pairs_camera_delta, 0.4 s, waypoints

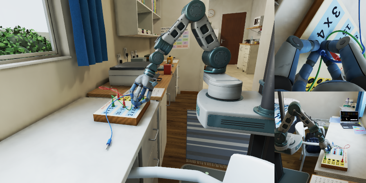R -7 60 863, -42 91 8, -86 -42 30, 9, tips 0 -14 156, 14 0 157, 0 14 157, -14 0 156. Base. Camera 1140, -5 -95 -30

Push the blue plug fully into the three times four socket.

position x=+0 y=+14 z=+4 rotation rx=+0.1 ry=+0.2 rz=-0.4 grip=-9 thumb thumb_x=+0 thumb_y=+15 thumb_z=-8 index index_x=-24 index_y=+0 index_z=-14 middle middle_x=+0 middle_y=-23 middle_z=-14 ring ring_x=+22 ring_y=+0 ring_z=-13 | base forward=+0 left=+0 turn_left=+0.0
